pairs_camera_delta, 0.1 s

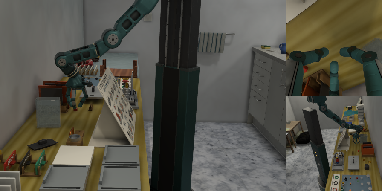R -343 49 1784, -4 97 22, -87 7 -48, 27, tips 0 -22 151, 19 11 151, -19 11 151. Base. Camera 620, 3 -96 -27

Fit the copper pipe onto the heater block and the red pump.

position x=+6 y=+8 z=-28 rotation rx=+0.2 ry=+14.9 rz=+4.0 grip=+7 thumb thumb_x=+0 thumb_y=-3 thumb_z=+1 index index_x=+3 index_y=+1 index_z=+1 middle middle_x=-4 middle_y=+2 middle_z=+1 | base forward=+0 left=+0 turn_left=+0.0
